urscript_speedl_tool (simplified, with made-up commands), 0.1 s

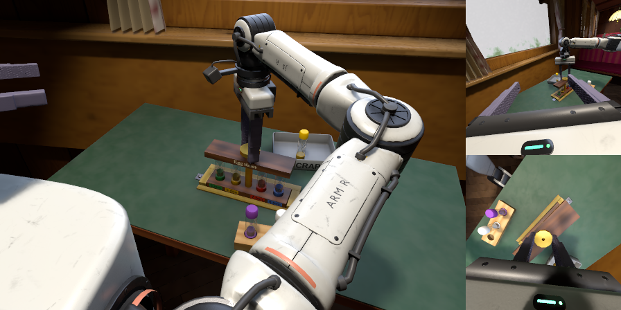R 41 437 595, 0 100 0, -24 0 97, 44. L -353 250 541, 86 13 50, 50 -2 -86, 128. Base. Camera 563, 0 60 80, 100 0 0

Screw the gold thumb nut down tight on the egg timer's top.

right: speedl(in_tool([0.000, 0.000, 0.000, 0.00, 0.00, 0.49]), a=5)
right: rq_move(189)
left: speedl(in_tool([0.000, 0.000, 0.000, 0.00, 0.00, 0.00]), a=5)
left: rq_move(0)
set_base([0.000, 0.000, 0.00])
